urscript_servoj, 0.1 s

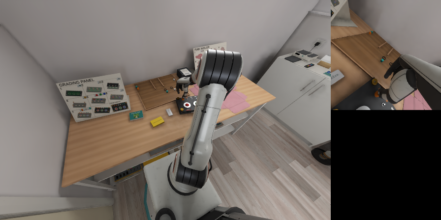R joints 38 25 104 39 42 -97, 603 -277 78, 0 1 -100, 98 19 0, 24, tips 22 35 177, 21 98 178, 9 61 105, -14 57 94, -30 56 84. Torso joints 471. Base. Camera 10 125 732, 58 -25 -78, -40 -92 0
servoj([0.6632, 0.4336, 1.8155, 0.6881, 0.7394, -1.6981])
rq_move(211)
set_thumb([0.022, 0.035, 0.177])
set_index([0.021, 0.098, 0.178])
set_middle([0.009, 0.061, 0.105])
set_ring([-0.014, 0.057, 0.094])
set_little([-0.030, 0.056, 0.084])
set_torso([0.471])
set_base([0.000, 0.000, 0.0000])

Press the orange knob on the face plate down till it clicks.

servoj([0.6651, 0.4518, 1.8283, 0.7359, 0.7177, -1.7439])
rq_move(212)
set_thumb([0.021, 0.035, 0.177])
set_base([0.000, 0.000, 0.0003])
